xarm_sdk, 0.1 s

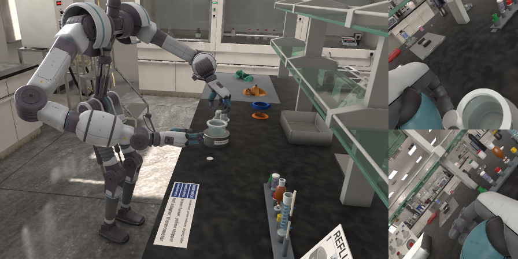R 634 -242 942, 34 93 -12, 94 -34 -1, 51, tips 22 22 153, 30 94 155, 6 94 155. L 654 43 956, -1 1 -100, -99 13 1, 14, tips 24 -33 134, 26 -81 136, 9 -55 81. Base. Camera 1139 -1455 1512, -36 85 -39, 92 40 3
right.set_servo_cartesian([634.5, -242.5, 942.1, -174.6, -83.0, 64.6])
right.set_gripper_position(368)
right.move_thumb(21.7, 22.2, 153.2)
right.move_index(30.0, 94.0, 154.6)
right.move_middle(6.2, 94.0, 154.6)
left.set_servo_cartesian([653.6, 43.5, 955.8, 179.6, 0.3, -97.6])
left.set_gripper_position(100)
left.move_thumb(24.4, -33.5, 133.5)
left.move_index(26.3, -80.5, 135.5)
left.move_middle(8.6, -55.3, 81.3)
base.move(0.0, 0.0, 0.0)

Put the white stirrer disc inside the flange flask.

right.set_servo_cartesian([634.4, -242.4, 942.5, -174.8, -83.0, 64.9])
right.set_gripper_position(369)
right.move_thumb(21.8, 21.8, 153.2)
right.move_index(29.9, 93.9, 153.9)
right.move_middle(6.1, 94.0, 154.7)
left.set_servo_cartesian([659.6, 8.9, 936.8, 180.0, 0.5, -99.6])
left.set_gripper_position(71)
left.move_thumb(24.2, -34.6, 132.1)
left.move_index(26.9, -76.4, 134.2)
left.move_middle(8.6, -55.3, 81.2)
base.move(0.0, -0.2, 0.0)
